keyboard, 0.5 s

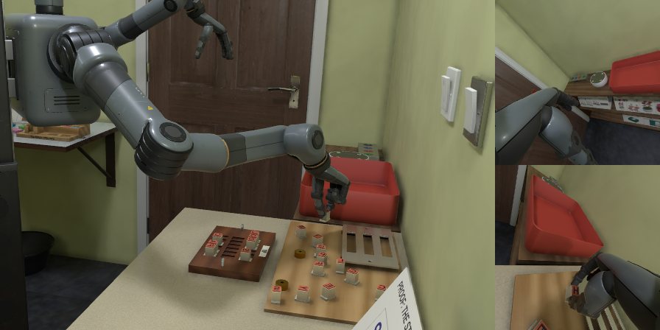R 220 434 1204, 1 100 -1, 81 0 59, 5, tips 16 32 123, 25 62 125, 6 45 64, -13 42 57. L -104 93 1686, 0 100 0, -83 0 -55, 96, tips 17 13 122, 29 -106 123, 6 -107 125, -18 -107 121. Camera 506, 1 26 97, 100 -5 0

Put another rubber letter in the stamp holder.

R> a89 r9 s68 i1 e30 x5
